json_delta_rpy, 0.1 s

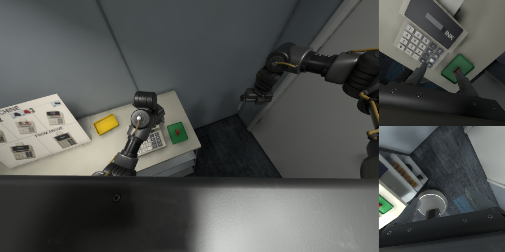R 560 -311 991, 0 0 -100, 0 -100 0, 110. L 473 174 941, 0 0 -100, 74 -68 0, 71. Camera 115 0 1603, 48 1 -88, 1 -100 0

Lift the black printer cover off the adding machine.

{"left": {"position": {"x": 3.2, "y": 9.4, "z": -0.4}, "rotation": {"roll": -0.1, "pitch": 0.0, "yaw": 6.6}, "grip": 0.57}}
